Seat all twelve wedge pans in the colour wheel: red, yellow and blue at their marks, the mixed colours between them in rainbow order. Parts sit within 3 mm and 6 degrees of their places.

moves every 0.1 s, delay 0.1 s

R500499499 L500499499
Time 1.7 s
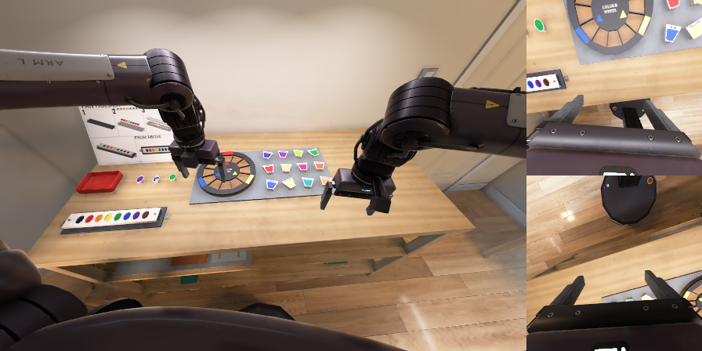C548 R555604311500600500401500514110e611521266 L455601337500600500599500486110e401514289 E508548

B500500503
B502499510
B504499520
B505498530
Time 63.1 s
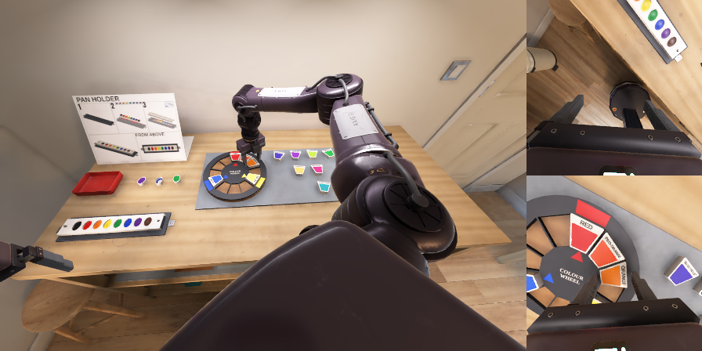C550 R487643388500600500582500557061e544550347 L388602261500600500572500570110e392514188 E456550

R539494494500483500500
R554497492500476500500
R563499490500471500500
R567499490500469500500
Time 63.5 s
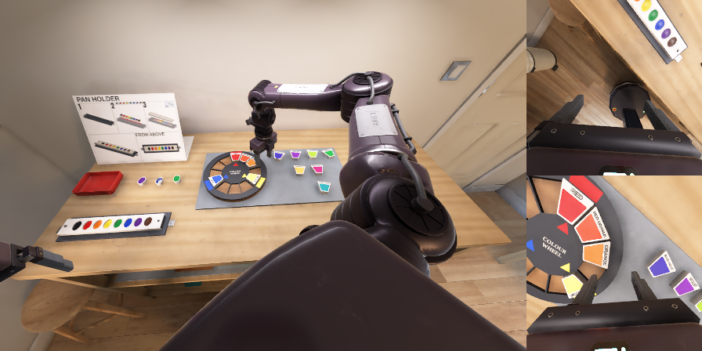C550 R504640386500600500566500576061e560548344 L388602261500600500572500570110e392514188 E456550

R565499490500470500500
R559499490500472500500
R547501492500478499500
R531504495500485499500
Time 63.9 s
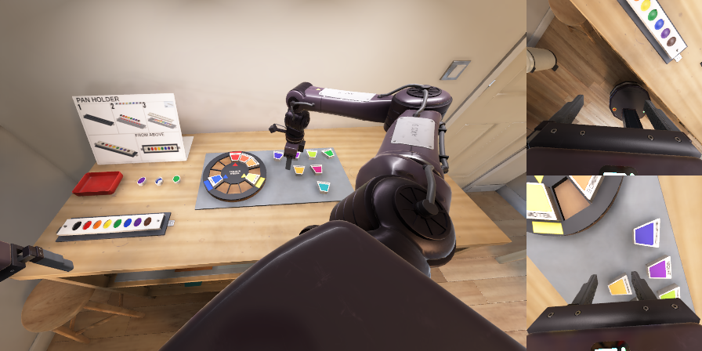C550 R534640382499600500522500598061e585552330 L388601261500600500572500570110e392514188 E456550

R517507497500491500500
R507509498
R502509498
R500506499
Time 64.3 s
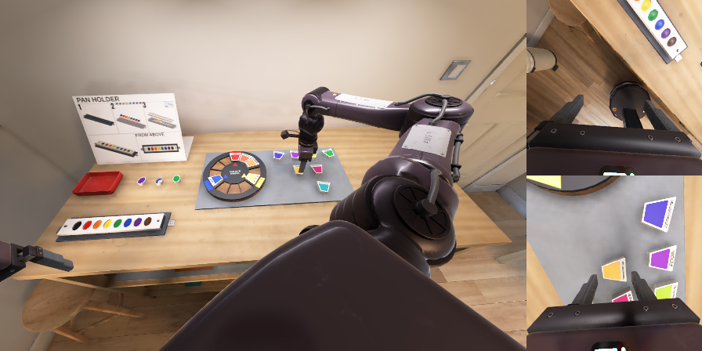C550 R541643381500600500510500599061e587553328 L387602261500600500572500570110e392514188 E456550

R499503499
R500501498
hold
hold
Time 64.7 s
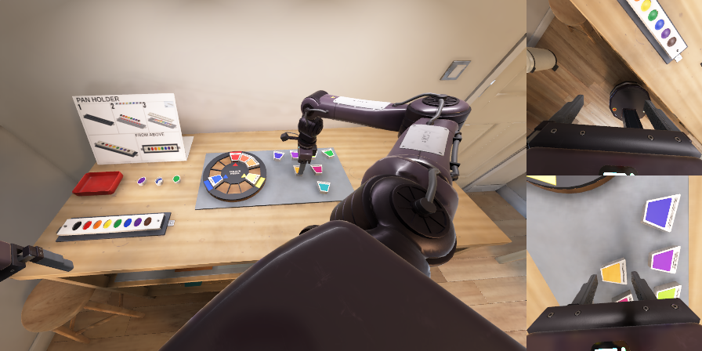C550 R541645381500600500511500599061e587553328 L388602261500600500572500570110e392514188 E456550

hold
hold
hold
R499498499
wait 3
R499504498
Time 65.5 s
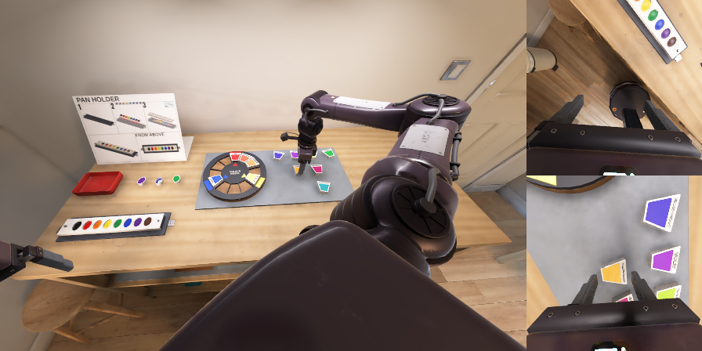C550 R541645382500600500511500599061e587553328 L388602261500600500572500570110e392514188 E456550

R499510498500499500500
R499513499
R499513499
R500507499
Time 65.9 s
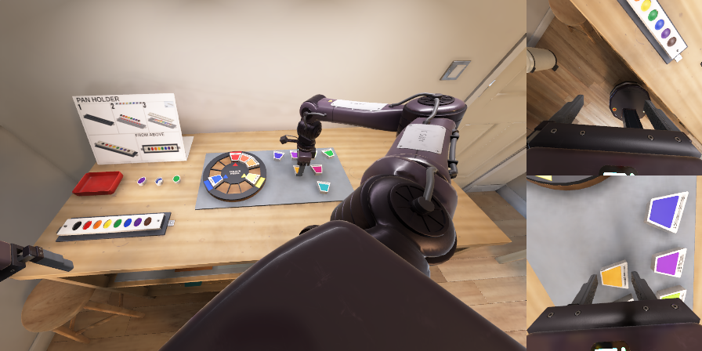C550 R540650381500600500510500600061e585553330 L388602261500600500572500570110e392514188 E456550

hold
R500499498
R500499498500500500475
hold
